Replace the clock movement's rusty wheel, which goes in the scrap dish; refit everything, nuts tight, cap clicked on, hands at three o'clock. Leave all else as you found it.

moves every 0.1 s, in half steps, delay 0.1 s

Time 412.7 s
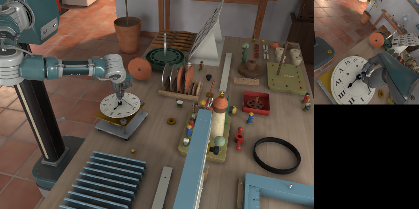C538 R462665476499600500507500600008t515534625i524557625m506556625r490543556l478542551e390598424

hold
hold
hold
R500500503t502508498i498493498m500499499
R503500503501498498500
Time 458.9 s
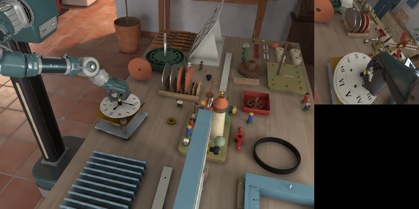C538 R462672475501600501595498532002t515535605i519558608m507545563r490543556l478542551e378592420

R499532502497500503500
R497532500
hold
hold
R499522502
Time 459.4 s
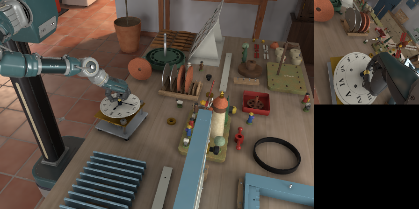C538 R462672475502600500595498532002t515535605i519558607m507545563r490543556l478542551e378592420

R499510502
R499500502
R499494502
R500492503
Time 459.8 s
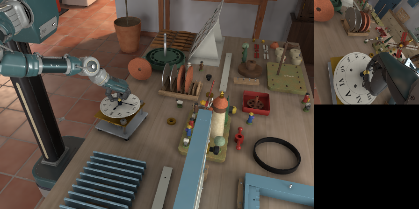C538 R462671475500600500595500532002t515535606i519558608m507545563r490543556l478542551e378592420

hold
Rt506527480
hold
Rt505521486i505479485
R499496502t501508496i501492496
R499500502t500499500i500501500
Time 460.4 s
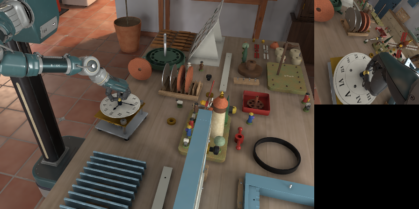C538 R462671475500600500595500532002t515534607i518557609m507545563r490543556l478542551e378592420

Ri500502500
Rt500498500i500502500
Rt500498499i500502499
Rt500494501i499506499m500499502r500499501l500499501
R497500503t501491500i499509499m500499505r500500503
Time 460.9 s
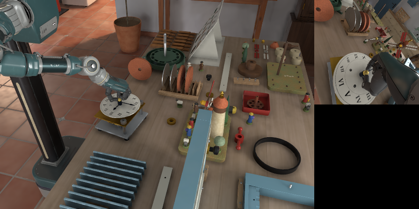C538 R462671474500600500595500532006t515532607i518560609m507545563r490543556l478542551e378592420

Rt501494500m500498507r500499504l501498505
Rt502498499i500503500m500499507r500497504l501499504
R497502503m500500506r500498505
Rt501501500r500499505l501499503
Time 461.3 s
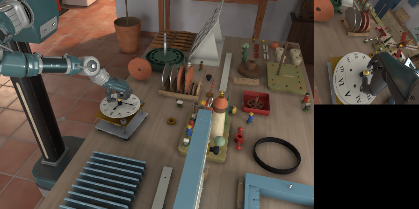C538 R462671474500600500595500532016t517525607i517568608m507543572r490540562l478540555e378592420

R497500503t500501500
Rl500499502
Rr500500501l500500502
R497490503r500500501
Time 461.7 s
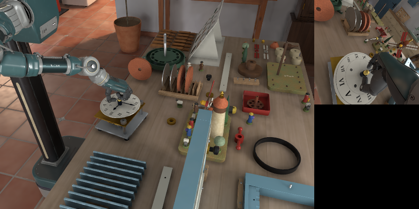C538 R462671475500600500595500532015t517526607i517568608m507543574r490540565l479539558e378592420

R497478503
R499460502e487482497
R500444500e484476497
R502432491t499494500i499505500e475474495
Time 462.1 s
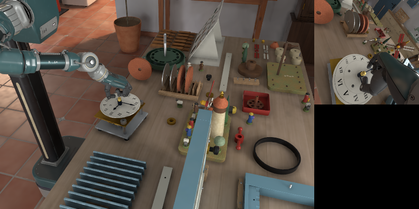C538 R462662474500600499595500532015t517526607i517568608m507543574r490540566l479539559e376588419

R503426477t498489501i498511500e468474495
R504426464500500500500t498489503i498511502
R503432461
R504444467501500498500
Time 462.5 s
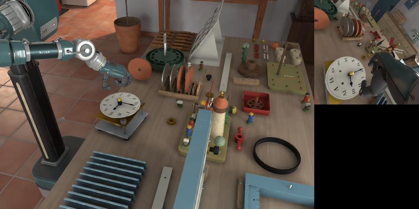C538 R463648467500600500595500532032t515515609i515580610m507543574r490540566l479539559e369584419

R503460477
R501478486t500499500
R501490496
hold
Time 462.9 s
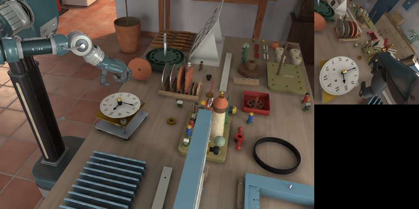C538 R463642463501600500595499532033t515513610i515580610m507543574r490540566l479539559e367584418

hold
hold
hold
hold
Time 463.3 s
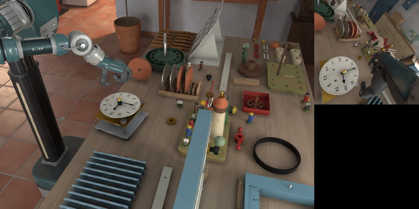C538 R464642463501600500595499532033t515513609i515580610m507543574r490540566l479539559e367584418

R497500503
hold
hold
hold
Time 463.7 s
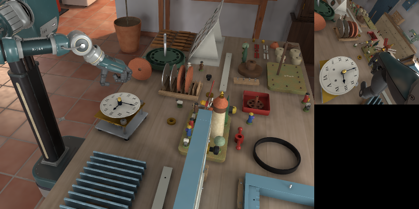C538 R463643463501600500595499532033t515513609i515580610m507543574r490540566l479539559e367584418

done
